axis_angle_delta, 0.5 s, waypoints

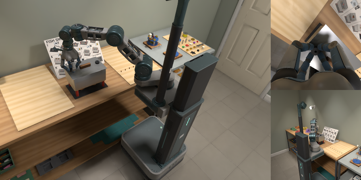R 465 493 205, 0 0 -100, -11 -99 0, 24, tips 0 -22 156, 21 0 157, 0 21 157, -23 0 157. Base. Camera -599 907 1063, 53 -51 -68, -63 -77 9

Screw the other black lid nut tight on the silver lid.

position: -0.1 -0.1 0.1; rotation: 0.00 0.00 -1.00 27.7; gripper: 0.9; thumb: 0.0 1.3 -0.7; index: -2.0 0.1 -1.1; middle: 0.2 -2.4 -1.3; ring: 2.2 0.1 -1.2
base: 0.0 0.0 0.0
